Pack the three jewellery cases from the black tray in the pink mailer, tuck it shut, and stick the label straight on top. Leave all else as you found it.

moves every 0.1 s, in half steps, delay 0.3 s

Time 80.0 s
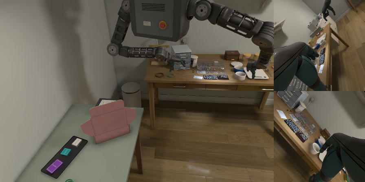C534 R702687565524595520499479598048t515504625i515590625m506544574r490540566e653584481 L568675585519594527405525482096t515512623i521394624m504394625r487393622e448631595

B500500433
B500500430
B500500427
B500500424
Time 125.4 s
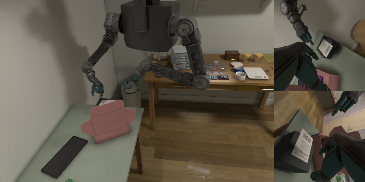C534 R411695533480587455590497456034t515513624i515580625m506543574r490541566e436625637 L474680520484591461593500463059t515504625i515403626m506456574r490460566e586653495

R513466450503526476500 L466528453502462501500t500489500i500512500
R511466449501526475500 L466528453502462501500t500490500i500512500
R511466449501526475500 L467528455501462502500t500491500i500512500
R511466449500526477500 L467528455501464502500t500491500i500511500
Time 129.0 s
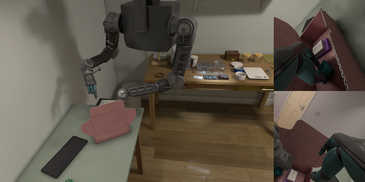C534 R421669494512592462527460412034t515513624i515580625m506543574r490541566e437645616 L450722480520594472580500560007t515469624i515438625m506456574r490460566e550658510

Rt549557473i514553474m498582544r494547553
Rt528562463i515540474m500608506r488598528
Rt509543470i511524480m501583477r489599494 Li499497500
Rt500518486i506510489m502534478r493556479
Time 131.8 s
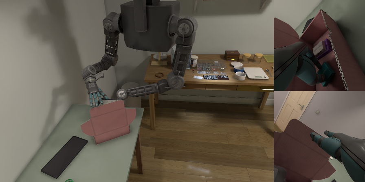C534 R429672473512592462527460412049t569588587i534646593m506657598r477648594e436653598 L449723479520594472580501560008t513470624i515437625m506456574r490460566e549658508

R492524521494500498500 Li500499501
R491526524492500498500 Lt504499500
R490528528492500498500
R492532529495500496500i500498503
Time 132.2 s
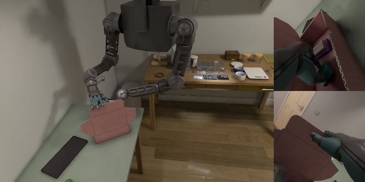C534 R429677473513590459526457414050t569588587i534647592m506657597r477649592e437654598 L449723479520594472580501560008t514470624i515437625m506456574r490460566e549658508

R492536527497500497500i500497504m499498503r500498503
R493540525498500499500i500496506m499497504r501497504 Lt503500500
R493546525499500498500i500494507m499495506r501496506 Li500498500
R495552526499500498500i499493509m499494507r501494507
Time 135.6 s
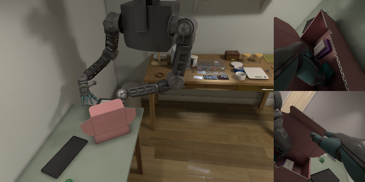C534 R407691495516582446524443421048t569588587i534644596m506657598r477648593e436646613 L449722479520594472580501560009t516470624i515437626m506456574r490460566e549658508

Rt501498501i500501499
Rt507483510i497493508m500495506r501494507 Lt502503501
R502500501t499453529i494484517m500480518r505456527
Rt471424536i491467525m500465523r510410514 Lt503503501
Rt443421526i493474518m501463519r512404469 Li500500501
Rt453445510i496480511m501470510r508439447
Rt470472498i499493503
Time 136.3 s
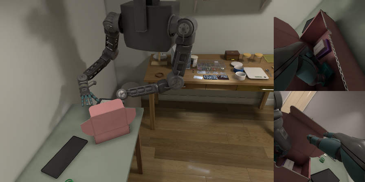C534 R407691495516582446524443421059t574570598i531638604m506650606r478636606e436646613 L448723480520594472580501560009t515470624i515436625m506456574r490460566e549658508

Rt489489497m500492501
Rt494496498r500500496
R501500498502500499500t497511501i500489502m500489500 L506508502t503508501i499494500
R498498493503502497500t499514501i500488501m500488500 L503502503t503509501i499493500
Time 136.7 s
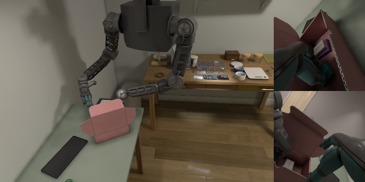C534 R407691495516582446524443421096t521492625i524607624m507609625r490540570e436646613 L448723479520594472580501560008t515470625i515437626m506456574r490460566e549658508

R495496488504502495500t500515501i500487501m500488500 L496488505t503510500i499492499e496498491
R496496484506502493500t500511500i500490500m500488500 L488464507t503507500i500497500e492496477
R494494477507502492500t500512500i500489500m500488500 L479440508t499500499i501500500e489496480
R490492470509504490500t500513500i500490500m500488500 L477428514498506499500t498496499e490498491
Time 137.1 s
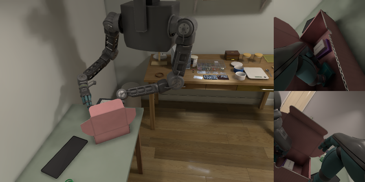C534 R407691494517583447523444420084t515498625i524597626m507598625r490540566e435646613 L449722480520594472580501560014t515474625i515433626m506456574r490460566e549658508

R487492467512506487500t500511500i500490500m500488500 L484428520496512499500i500502500e501500496
R485492464513506485500t500509500i500489500m500488500 L497436524494520500500t499497500e519502491
R486492463513506485500t500504500m500493500 L514450525494528500500
R488492461513506485500t500503499i500497499m500497499r500500499 L526462524492532500500t499499500
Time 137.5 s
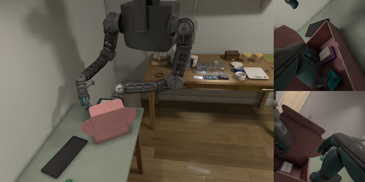C534 R406690490521584451518447417056t515513625i524583626m507583625r490540566e430647610 L445711482520594471581501558020t516478624i515430625m506456574r490460566e548657505

R485492460513506485500t500501500i500495500m500496500 L534472525489534501500
R485492460513506485500i500498500m500499500 L539480524489536501500
R486492461513506485500t500506499i499495499m500497499r500500499 L542486519492536500500
R485490460513506485500t500502500i500498500m500499500r500500501 L544488515492534500500e567492478
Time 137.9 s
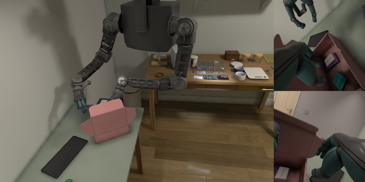C534 R403688483528586457509453412037t515521625i524573626m507573625r490540566e423647603 L446700486514592464589504545016t516475624i515431625m506456574r490460566e554658502

R485490460513506485500t500507498i500495499m500496499r500500499 L547492511491534502500
R486492461513506485500t500501500i501500500m500499500r500500501 L549496512491534502500
R489492459513506485500t500499500i500501500 L551496504490534499500
R491490460513506485500t500497501m500501501 L548496501490536499500
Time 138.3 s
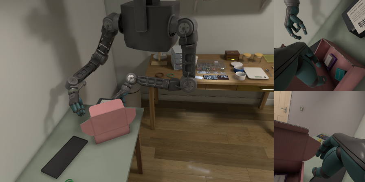C534 R400686473537586464499462407029t515525624i523569625m507570625r490540565e416647594 L456695491501589454598507516016t515475624i515432625m506456574r490460566e569657496

R491490460512506487500m500501501 L546496499491536502500
R495492461513506485500 L547498495491534502500
R497492462513506485500 L548496491492534500500
R499492462513506485500 L545496488492534500500
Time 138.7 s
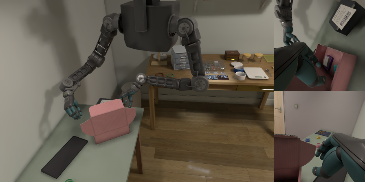C534 R398684465546584471491472405029t515525624i524569625m507569625r490540566e411647584 L466694492487585448599508489016t515475624i515432625m506456574r490460566e584652488

R502492463513506485500 L542496483489534501500
R506492464512506487500 L541496481489534501500
R508494467512506487500 L540494476492536500500
R510494467510506486500 L537492473492536500500
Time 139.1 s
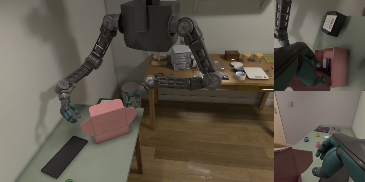C534 R397682456554581476484482403030t515524624i524569625m507569625r490540566e409646573 L475693491472581448593507463016t515475624i515432625m506456574r490460566e596642477

R508496471510504488500 L534492470492534500500
R508496479509504490500 L531494472492532500500
R507496483506504493500 L522494473493526502500
R506498487504502495500 L516494480496518501500
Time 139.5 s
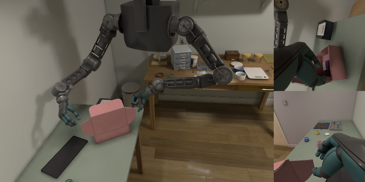C534 R399681449562576481478493403030t515524624i524569625m507569625r490540566e408645565 L483691486458576450579504439016t515475624i515432625m506456574r490460566e605629467

R505500491504500495500 L510496488498510499500
L504500495498504499500
L500502500
hold
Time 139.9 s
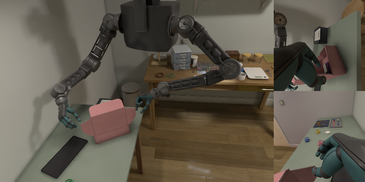C534 R401680445566573483476499403030t515524624i524569625m507569625r490540566e408644560 L488690482448573455567501425016t515475624i515432625m506456574r490460566e608617459

hold
hold
hold
R498500499
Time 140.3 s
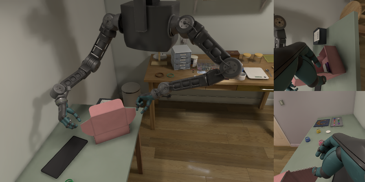C534 R401680445567572484476501403030t515524624i524569625m507569625r490540566e408644559 L489690481447573456564500423016t515475624i515432625m506456574r490460566e608616458

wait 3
R502504501t500505500i500496500m500495500 L496500499t500496500i500505500
R505508504500502500500 L490500497
R509514505t500501500i500500501m500499500 L485502496500502500500i500505500
R511516505t500506499i500498500m500497499r500500499 L481504494i500503499
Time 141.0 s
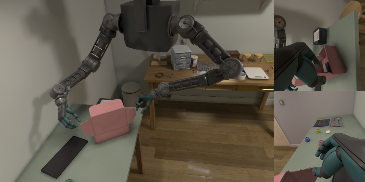C534 R401680445567572484476501403030t515524624i524569625m507569625r490540566e408644559 L489690481447573456564500423016t515475624i515432625m506456574r490460566e608616458

R513518504t500499500i500499500m500499500r500501500 L479502492t501489497i502512496m500500498r500500498
R515520506t500506499i500496499m500496499r500500499 L479500492t500497499i500505499m499500500r500500499
R515518506t501511497i499494498m499494498r500500497 L479500492t501490497i502510497m500500498r500500498
R513516504t500500501i500499500m500501500r500500501 L479500492t501485495i502514495m500500497r500500497
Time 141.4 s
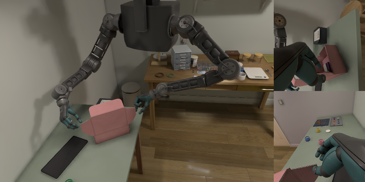C534 R402682445567572483475501403024t515528624i524567626m507566625r490540566e409645560 L486690480447573456564500423009t515471624i515437625m506456574r490460566e605617457

R512514503i500502501r500500501 L483500493t500505502i499493502m500500501r500500501
R510512503t499493502 L489500495t499508503i498488504
Lt499509503i498486503r500500503
Lt499504501i499495501
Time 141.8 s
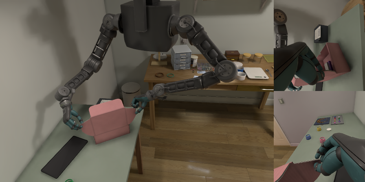C534 R405686447567572483475501403010t516536623i523561624m506561624r490540564e411646562 L481690478447573456563500423000t516462622i517448622m506456572r490460564e601618455

Lt500501500i500500499
Lt500499500i500502500
Rt500506500i500494500m500495500 Lt500493500i500505500
Lt500494500i500504500
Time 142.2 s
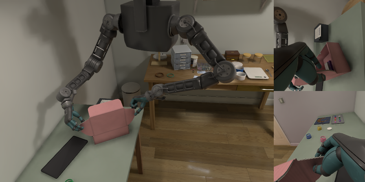C534 R407688447567572483475501403020t515530625i523564626m506564625r490540566e412647562 L480690477447573456563500423009t515470625i515436626m506456574r490460566e599618454

Rt500506500i500494500m500495500 Lt500494500i501506500
Rt500505500i500494500m500495500 Lt500494500i501506500
Rt500505500i500494500m500495500 Lt500495500
Rt500500499i500493500m499500500 Lt500494500i500506500
Rt501506498i500498499m499498499 Lt500495498i500504498
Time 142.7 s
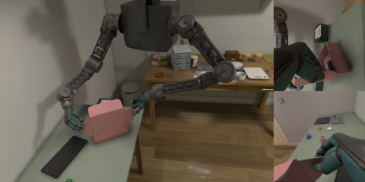C534 R407688447567572483475501403010t515535625i523559626m506560625r490540566e411647562 L480690477447573456563500423001t515464625i516441626m506456574r490460566e599618454

Rt501512495i499496497m499495497r500500498 Lt501489496i502510496m500500498r500500498
Rt502518494i498493496m500492496r500500497 Lt502483493i503515493m500500497r500500497
Rt502518494i498494496 Lt502482493i503517493m500500497
Ri499497498m500491496r500500497 Lm500500497r500500497
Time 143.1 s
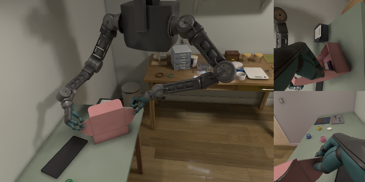C534 R407688447567572483475501403005t515535625i524553627m506559626r490540566e411647562 L480690477447573456563500423000t515461625i516445626m506456574r490460566e599618454

Ri499496498r500500497 Lm500500497r500500497
Lt503483493m500500497
Rr500501497 Lm500500497r500500497
hold
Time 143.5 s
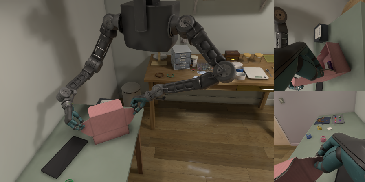C534 R407688447567572484475501403000t515539624i523551624m506558625r490540563e412647562 L480690477447573456563500423000t514459624i516446625m506456571r490460563e599618454

R498500499500502500500 Lm500500497r500499497
R497500503500506500500r500501498 L498500506499494502500
R498500508499510498500 L497502510499488502500m500500497r500499498
R496500513499514496500 L496502515498482501500
R496502515499518496500m499490495r500501498 L493502517495476503500
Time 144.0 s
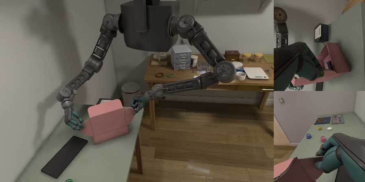C534 R407688447567572483475501403000t515539624i523551624m507558625r490541559e412647562 L480690477447573456563500423000t514459624i516446625m506456567r490459559e599618454

R497502516499522496500 L492504519495472503500m500499498r500499499e506552552
R499502518497522495500 L492504519495472503500
R501502519497522495500 L489504518494474505500
R502504523498522493500 L484504520493474504500
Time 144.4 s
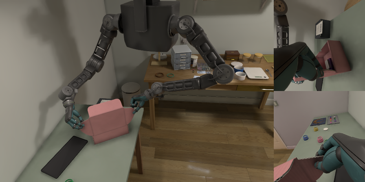C534 R406688449566571476466501406000t514539624i523551624m507558625r490542557e413648567 L479691479452571449573500431000t514459624i516446625m506456564r490458557e601626462

R504504528496520491500 L479506521490474505500
R509506532495518490500 L473506521490476505500
R515508534495518490500 L468506518488476505500
R520508533495518490500t503512495m499488495 L465506513488476505500
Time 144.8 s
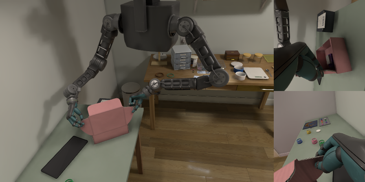C534 R405688453564568464450500413000t514540624i523551624m507559625r490543555e417651576 L477691483461568438585500447000t514460624i517447625m506455562r490458556e600637473

R525506530493518490500 L464506508488476505500
R528506527493518490500i498492497m499493497 L464506502486476504500
R531506524493518490500 L463506500486478504500
R529506521492518491500t500514494m499497499 L466506496489478503500
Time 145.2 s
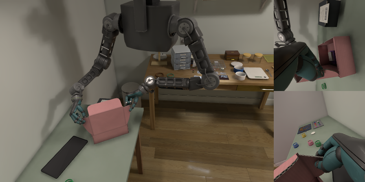C534 R407689459562562452439500421000t515541623i523553625m507555624r490543555e424653586 L471692486471562427593500464000t515460624i517448625m506455562r490458556e593647485

R529506515494514492500 L473504494489482501500
R524504509495508494500 L478504496491488502500
R515504504497504497500 L487502496496494501500
Rt500514495m500498500
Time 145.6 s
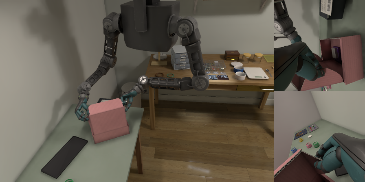C534 R412689464558554440428500431000t516540624i523554625m506553623r490543555e435654593 L464692486484555418598500481000t516459624i516446625m506455562r490458556e583654496

hold
Lt499484494r500499500
hold
R505506504499498498500 L496504501498502501500
